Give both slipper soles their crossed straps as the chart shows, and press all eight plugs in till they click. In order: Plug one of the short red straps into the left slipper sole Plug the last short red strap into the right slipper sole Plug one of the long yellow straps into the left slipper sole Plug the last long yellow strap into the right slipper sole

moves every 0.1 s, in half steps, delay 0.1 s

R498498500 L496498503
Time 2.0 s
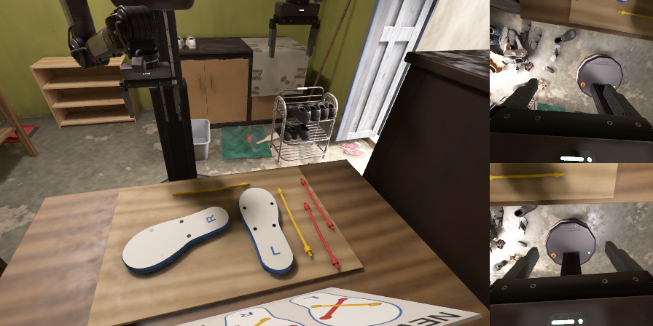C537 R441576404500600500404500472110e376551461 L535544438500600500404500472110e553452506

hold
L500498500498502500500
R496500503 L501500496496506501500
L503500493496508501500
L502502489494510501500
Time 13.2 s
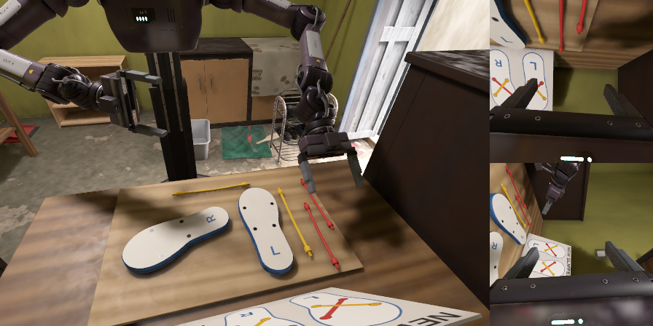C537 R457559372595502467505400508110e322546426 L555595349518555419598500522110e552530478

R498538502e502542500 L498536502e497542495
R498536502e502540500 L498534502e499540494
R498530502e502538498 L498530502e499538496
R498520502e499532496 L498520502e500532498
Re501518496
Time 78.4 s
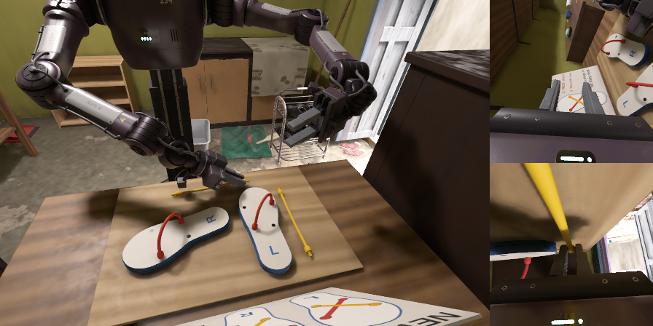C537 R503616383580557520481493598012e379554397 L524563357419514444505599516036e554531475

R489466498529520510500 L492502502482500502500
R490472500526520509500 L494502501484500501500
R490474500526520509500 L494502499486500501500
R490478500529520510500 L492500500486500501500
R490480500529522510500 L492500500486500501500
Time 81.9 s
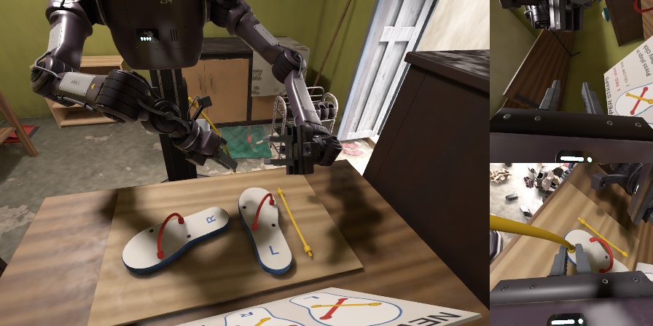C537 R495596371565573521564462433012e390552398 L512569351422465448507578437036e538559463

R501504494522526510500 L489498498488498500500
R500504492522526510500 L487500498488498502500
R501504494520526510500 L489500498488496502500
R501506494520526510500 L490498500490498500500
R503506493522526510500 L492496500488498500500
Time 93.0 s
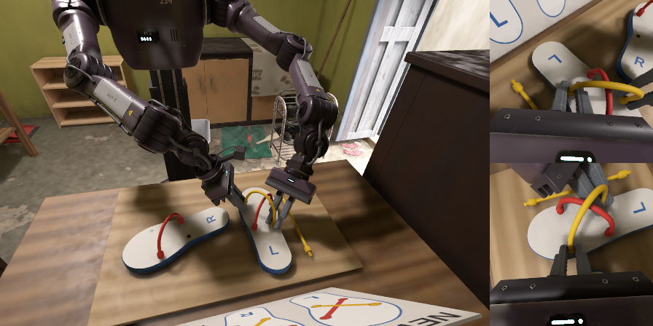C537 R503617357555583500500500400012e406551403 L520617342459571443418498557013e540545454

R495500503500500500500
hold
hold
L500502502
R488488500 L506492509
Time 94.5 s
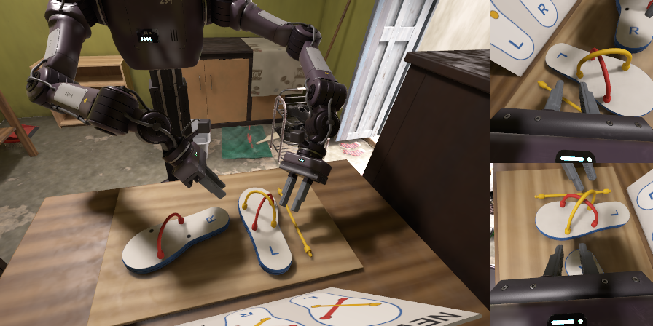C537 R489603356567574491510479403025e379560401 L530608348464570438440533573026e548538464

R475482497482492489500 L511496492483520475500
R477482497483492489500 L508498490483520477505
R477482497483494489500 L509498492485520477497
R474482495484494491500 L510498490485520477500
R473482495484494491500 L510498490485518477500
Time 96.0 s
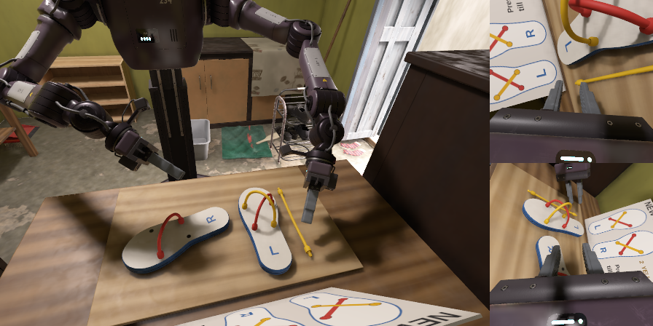C537 R466585351586544474514430430035e344563411 L538609337475565428526576560028e546535458

R466472495480496492500 L504498491486518472500
R467472497480496492500 L502500491488518472500
R467472497480496492500 L502500491488518472500
R464470495480498492500 L500500492488518472500
R465472497480498494500 L500500492488518472500
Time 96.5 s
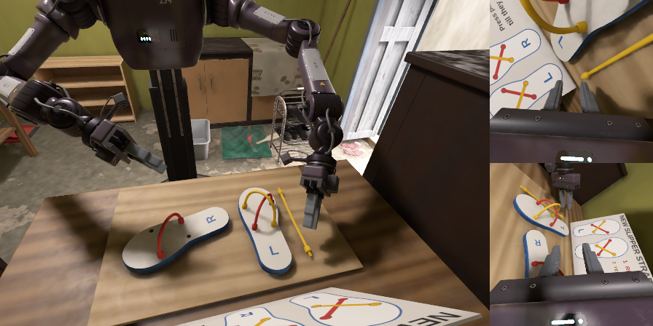C537 R457578349590532469511417445035e334561416 L539609334479563425555571544028e545534456

R467470497480496494500 L501500494488518472500
R469472496480498492500 L501500494490516471500e491492486
R471474498480498492500 L501500494490514471500
R471474498480498494500 L499498496490516471500
R469472496480500494500 L500500498490516471500
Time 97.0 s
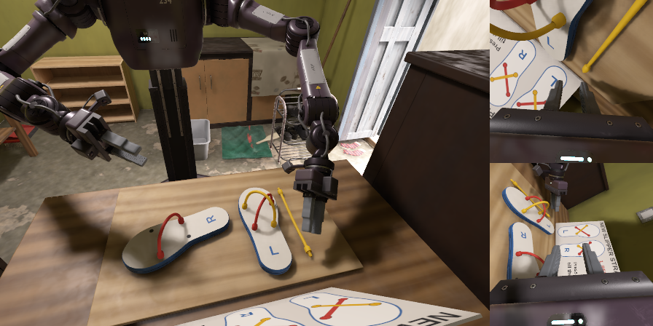C537 R449571347592520466506408462035e327558421 L540610331484560422579555526028e544533454

R471472498480500492500 L497502496490516471500
R473474499480500492500 L498502498492518471500
R473476497480500492500 L500500498492516471500
R475478499478500492500 L498500498492516469500
R477480499478500494500 L496504499492516469500
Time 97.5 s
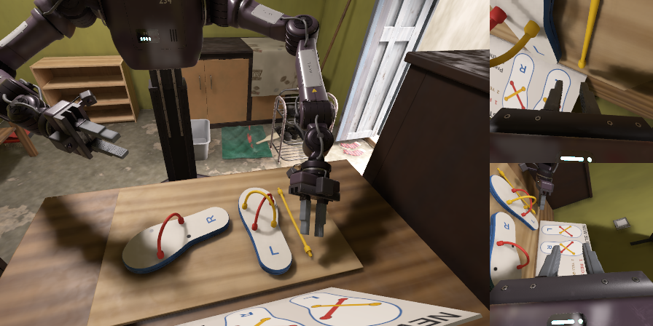C537 R441564346593506464499402481035e322556426 L540611330488558419595531509028e543532453

R480480500480500494500 L498502500492514471500
R482482500480502492500 L500504500492514473500
R482482500476504491500 L500506502492516471500
R484484501476502493500 L498508502495514475500
R488488502478502494500 L498508500496508482500
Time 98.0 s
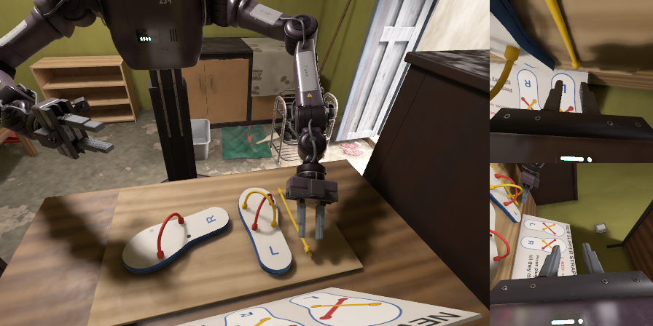C537 R436559346592492463492400502035e319556429 L539613330492555417600505493028e542532451

R494494501487502495500 L498508502498504490500
hold
R498498502498500500500
hold
hold
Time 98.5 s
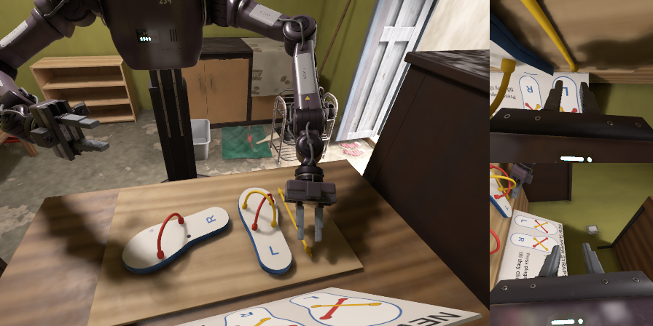C537 R435559346592488463490401508035e320557429 L539614330493555417600500491028e542532451

hold
R500498502
R504500501 L502500500
R504500501
hold
hold
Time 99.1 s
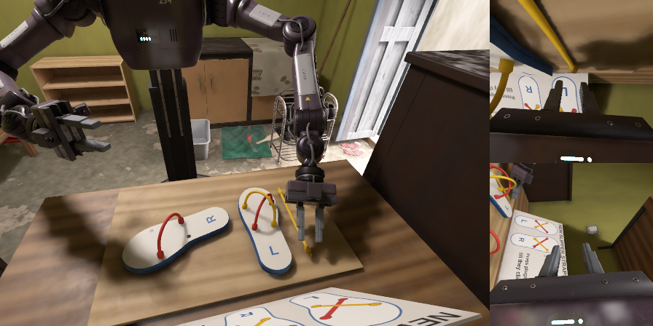C537 R436559345592488463490401508035e320557429 L539614329493555417600500491028e542532451

L501514504498500498500
L501528504498498498494
L499530504
L498524502
L500516502500500500504
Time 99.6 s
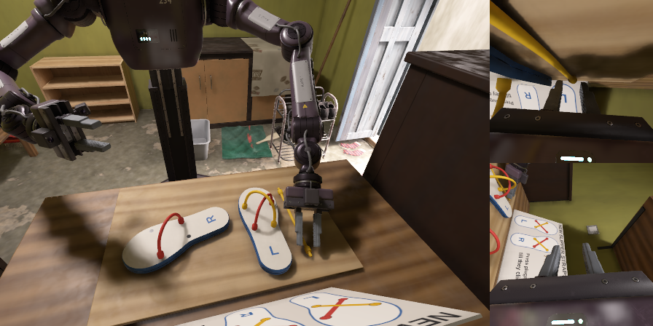C537 R436559345592488463490401508035e320557429 L540621330494555416600500492022e539537449

L498510502500500500514
hold
hold
hold
L498502502500500500488
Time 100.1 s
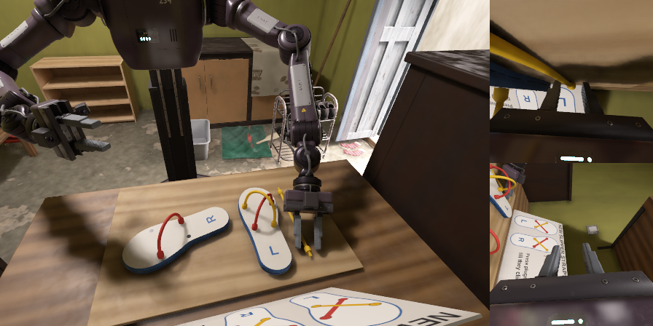C537 R436559345592488463490401508035e320557429 L540622330494554416600500492036e539538449

hold
hold
hold
hold
L501500504
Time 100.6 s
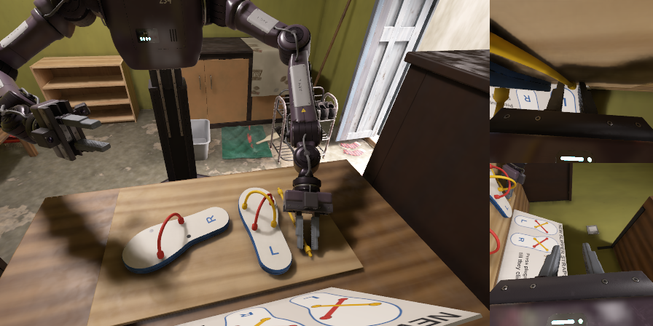C537 R436559345592488463490401508035e320557429 L540622329494554416600500492022e539538449

L501500504500502500478
R500498502
hold
hold
L501496504502498500500
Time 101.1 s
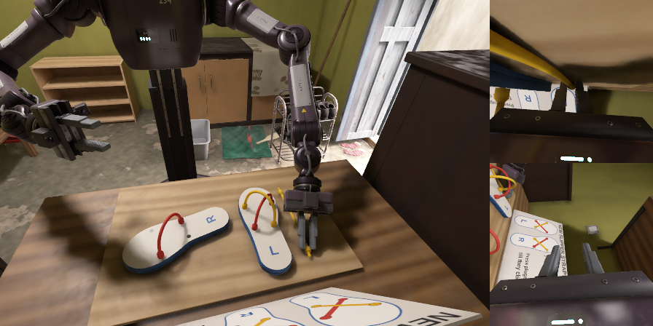C537 R436559345592488463490401508035e320557429 L539622330493554416600500491013e539538449

R500500502493502497500 L497478507503498504500
R500500502487502495500 L492454510504496509500
R503500504482502493500 L485442517508492519500e521454514
R503500504480504494500 L479444525513490526500e522456518
R503504504483504495500 L479452527516488527500e520470518
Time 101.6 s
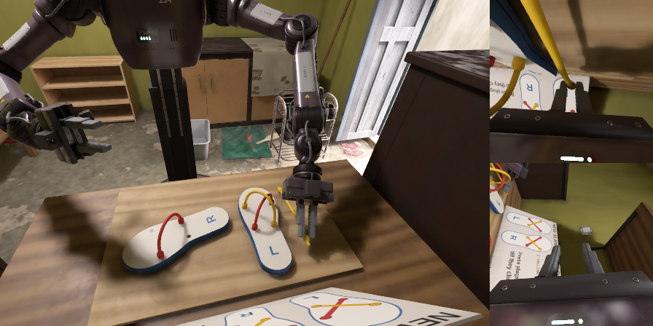C537 R437559345590478463486403522035e322560429 L536610334490559420599516500013e544529454

R505504503487502495500 L477460525516488529500e514474518
R504500501487502495500 L476466521516488527500
R504500501487502497500 L476470521518488527500
R502502502489504496500 L474472524518486527500
R505500503489504496500 L472470524517484525500
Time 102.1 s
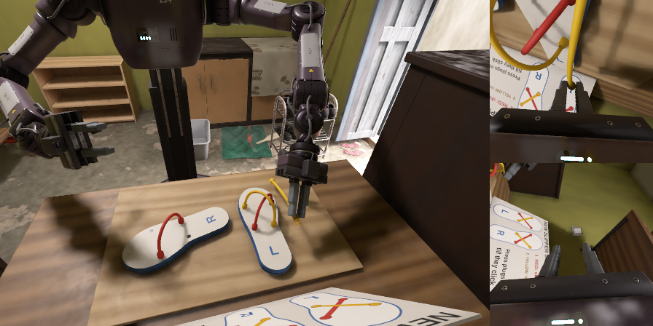C537 R438560345588470464483407534035e326564429 L529602340483568429590540517013e548523459

R505502503489502496500 L470472524517484525500
R504500501489502494500 L470472522517484525500
R504500501489504494500 L466476523519484523500
R504502501489504496500 L464476524519484523500
R507502503489504496500 L464476524519484523500
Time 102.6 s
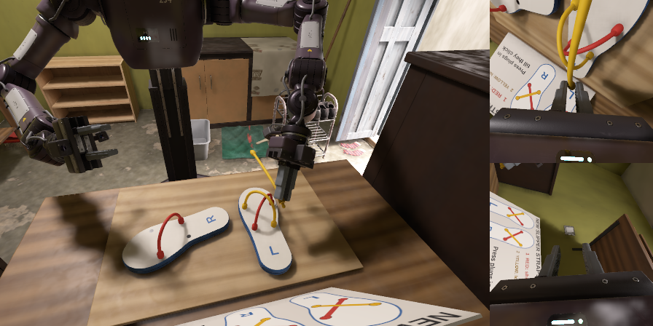C537 R440561345586463465480412543035e330568429 L521595345478574437576554536013e549520461

R507500503487504497500 L462480524521484522500
R507502503489504496500 L462482522520482520500
R504502501489504496500 L458482523520482520500
R504500501489504496500 L457484521520482520500
R506500501489504496500 L457486521520482518500
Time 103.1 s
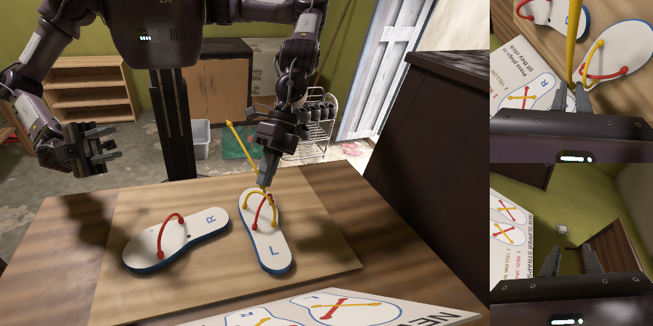C537 R441561345583456466479418553035e334571429 L510591351472580447556558559013e549518459

R507500503489504496500 L457488521522480518500
R507500503489504494500 L457490519522480518500
R507500503489504494500 L455492517522480516500
R508500500489504496500 L455494517522480516500e483492475
R506500501489504496500 L454494515522480516500
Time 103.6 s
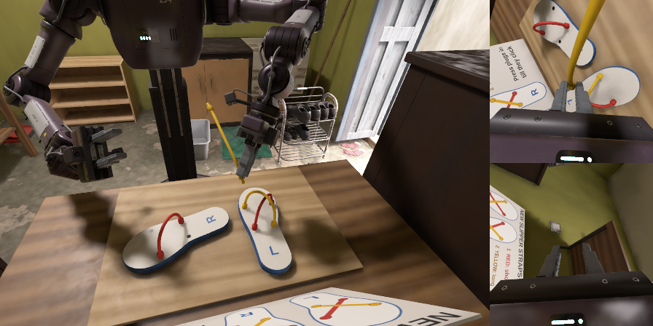C537 R444562345580449468477425563035e339574428 L498588355467585458533552579013e546517455

R506500501489504496500 L454496515524480516500
R506500501489504496500 L454498514523480514500
R509500502491504496500 L457500511523480512500
R509498502491504496500 L457502511523480512500
R506498501489506494500 L457502511523480512500
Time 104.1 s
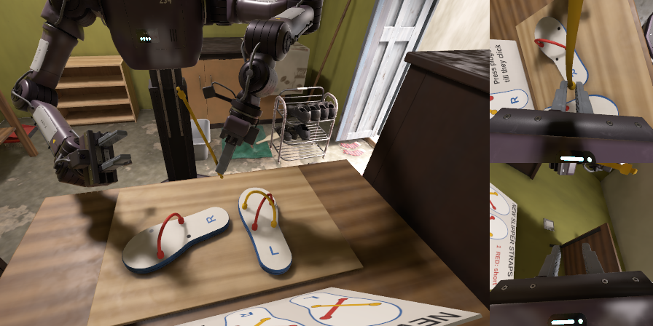C537 R446562345576443470477433570035e344577427 L486588358463588471510535593013e541518447

R506498501489506494500 L459502508524478509500
R509498502491504496500 L459504508524478509500
R506498501489506496500 L461506508524478509500
R506498501489506496500 L462506506524478507500
R508496500491506496500 L464506505524478507500
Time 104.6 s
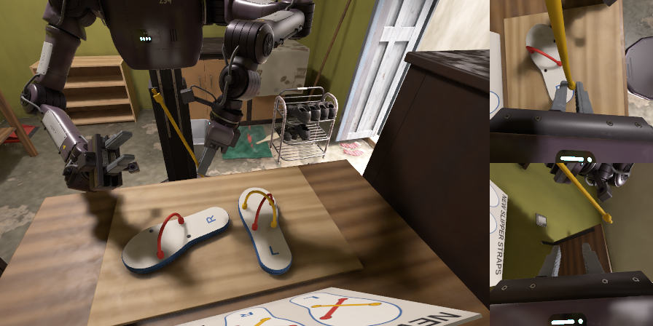C537 R448562344572436472478442578035e350579426 L475590360460590483486512598013e533519439

R508496500491506494500 L466508505526476507500
R506496501489504494500 L468508504526478505500
R506496501489504496500 L470506504523480503500
R506494501491506496500 L472506504521480504500
R507494503491506494500 L476508503519482502500e462492475
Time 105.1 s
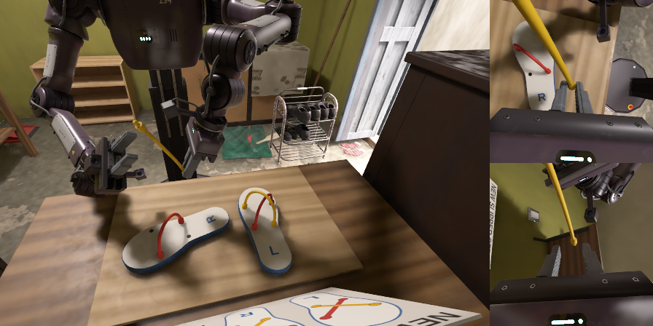C537 R450561344567430475480450584035e357581425 L466593360457590496466488593013e523521432

R506494501491506496500 L480506502516484501500e463486479
R506492501493506497500 L486502501513488502500e468494484
R508492500495504497500 L488502502508492500500e476498484
R508492500495502497500 L493502504506494501500e482494489
hold
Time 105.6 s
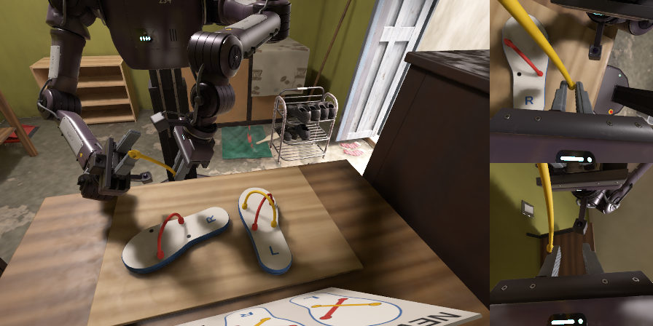C537 R452560343563426477481457588035e362582424 L462594360456590502456477587013e517519428

hold
L499500504
hold
hold
hold
hold
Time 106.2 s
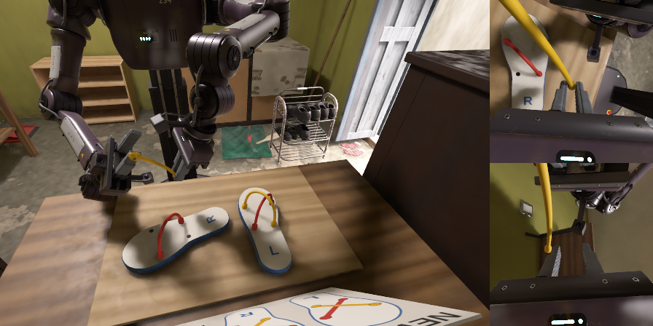C537 R452560343563426477482457588035e362582424 L462594359456590502456477587013e517519428

R502502489512496498500
R504508479525494493500
R505510476529494492500
R503510475527494492500
R503510475527494492500
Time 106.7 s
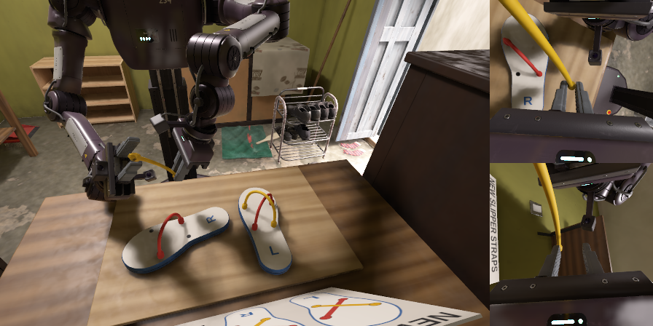C537 R453562337561429466475441577035e365583426 L462594359456590502456477587013e517519428

R505508476527496494500
R511496482516498497500
R516482487504500499494
R520474488
R520474488500500500490
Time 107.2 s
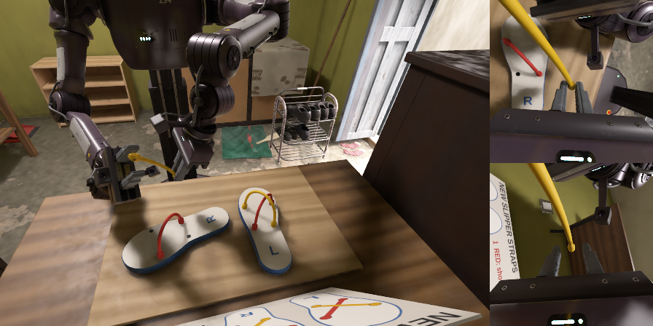C537 R457560332560432458471433568031e369583425 L462594359456590502456477587013e517519428

R514480491
R509486496
hold
hold
R498498502500500500474
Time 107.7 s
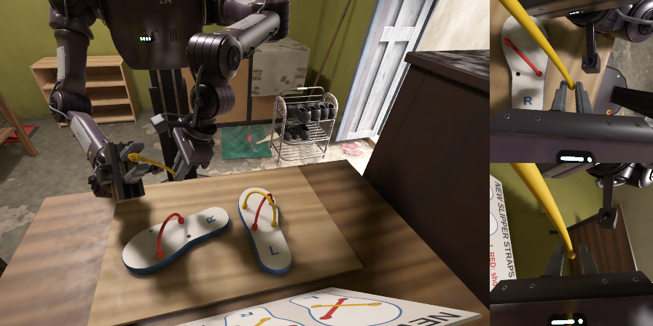C537 R459558330560432458471433568025e370582423 L462594359456590502456477587013e517519428

R500498502
hold
hold
R499496506498500500500
R494488520487504498500
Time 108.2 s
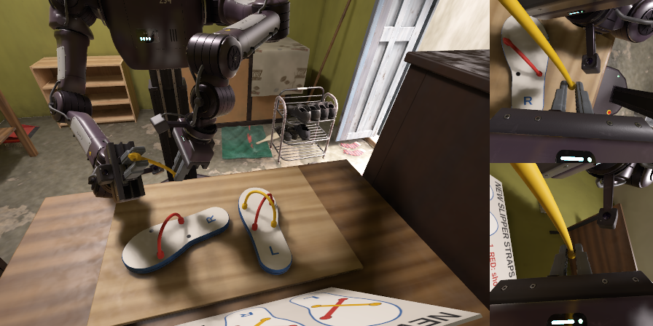C537 R459558330560432458471433568012e370582423 L462594359456590502456477587013e517519428

R491482535477506499500
R490480541473508497500
R490482543471508498500
R492482542471508498500
R492482538473506499500 L500496502500500500515
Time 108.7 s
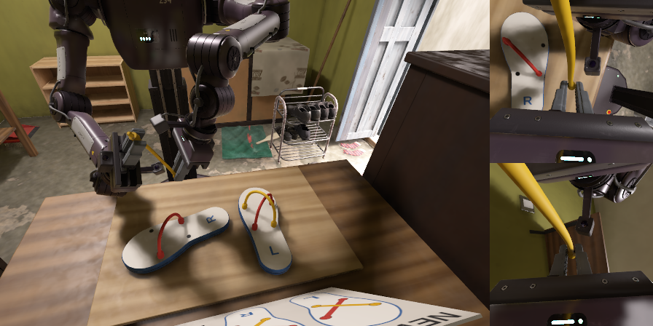C537 R456552340555422472476453585012e370582424 L462595360456590502456477587013e517519428

R493490526484504499500 L500496502500500500513
hold
hold
hold
hold
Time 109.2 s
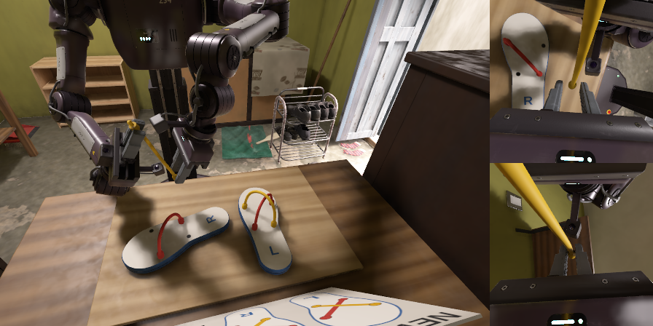C537 R456552343555420477477459588012e369582424 L462594359456590502456477587028e517519428

hold
hold
hold
hold
L490504502498500500500
L482506500496500499500
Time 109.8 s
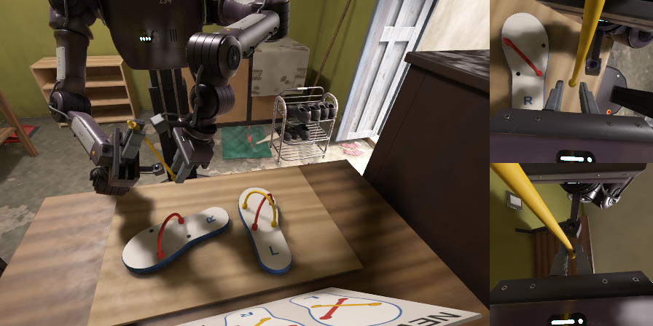C537 R456551343555420477477459588012e369582424 L462594359456590502456477587026e517519428

L484506501
L492502502
hold
hold
L500498502500500500474
hold
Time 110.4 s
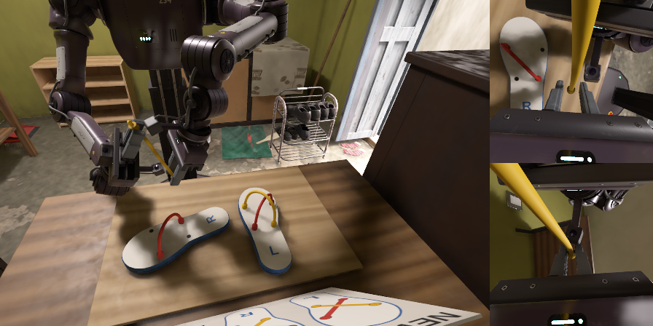C537 R456551343555420477477459588012e369582424 L459596359457590501456478587026e516520428

hold
L499498504
hold
hold
R500498502500498500500
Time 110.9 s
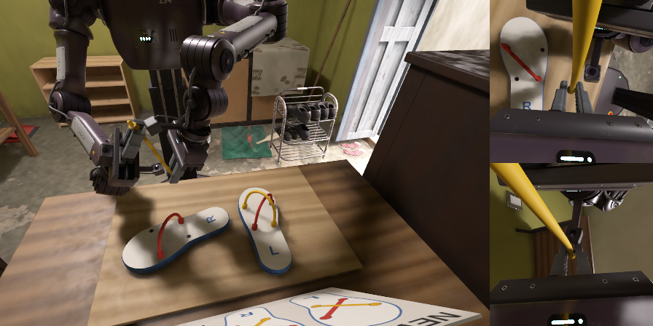C537 R456551343555420477477459588012e369582424 L459596359457590501456478587013e515520428

R503504495511494502500 L499500504498500500500
R506508489522488506500 L496502503496498501500
R507508486528486507500 L496500503
R507506484530486506500 L498494502498498498500
R506506480531486504500 L500492500495498497500
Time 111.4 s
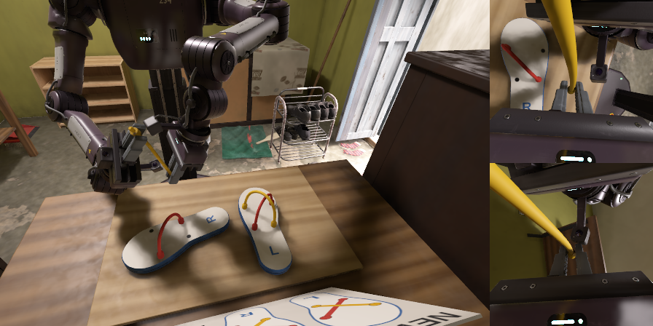C537 R457553340560426469471444578012e365582424 L459596359457590499455480587012e517520428

R506504478533486503500 L502488498495498497500
R505504476535490503500 L503484495497498496500
R505502476535492501500 L503482495497498496500
R503502477535494501500 L505482495497498495500
R503504477535494501500 L507482494497500495500
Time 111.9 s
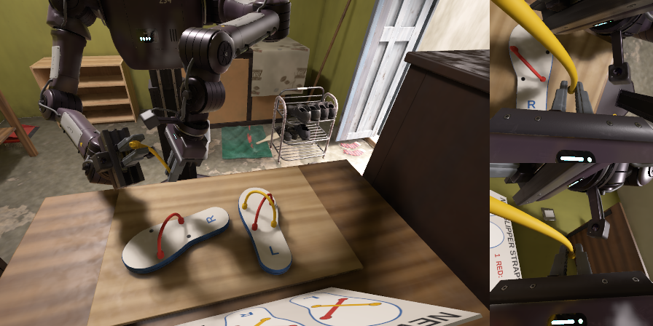C537 R459555332566442452466420549012e361582425 L459592357461592495453485587012e517518429

R501502477535496499500 L507482493495500495500
R502502479535500499500 L508480490495498495500
R502504479535502499500 L510480490496498493500
R500506480536502499500 L511480492496500493500
R498508482536502499500 L510480490496500493500
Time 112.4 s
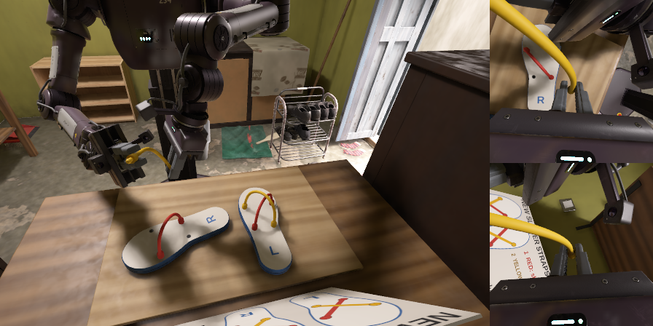C537 R459556326566459437465409522012e360582426 L461588354466594491452490587012e515514428

R498508482535504499500 L510482490494498493500
R499508484535504499500 L510484490494498493500
R497510486535506499500 L512484489494500493500
R496512489535508499500 L512486489493500493500
R494514489536508499500 L514486489493500493500
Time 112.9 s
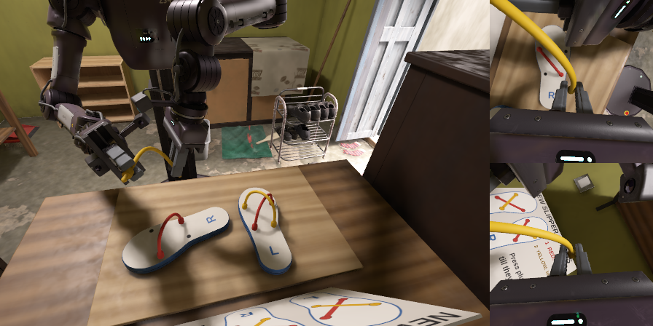C537 R459559320563482424464407492012e362583427 L465583350472595487451498587012e514511428

R494516491536508499500 L514488489493500495500
R493518493535510499500 L512492487491498496500
R493520495535510499500 L514494487491498496500
R494522499535508499500 L514494489491500496500
R492522502535508499500 L512498489489500498500
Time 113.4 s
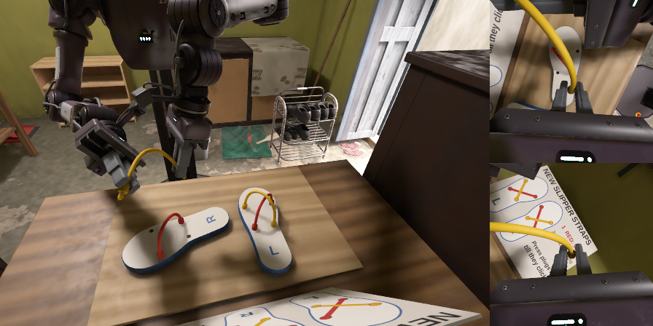C537 R457565318556509417461415464012e365583426 L468581346477595479450507586012e515509428

R491524504533510499500 L510500490490498500500
R491526506532510498500 L510502488490498500500
R491530508536510495500 L509506486488498502500
R490532510536512495500 L510510488489498504500
R490534512534512495500 L508510488489498506500
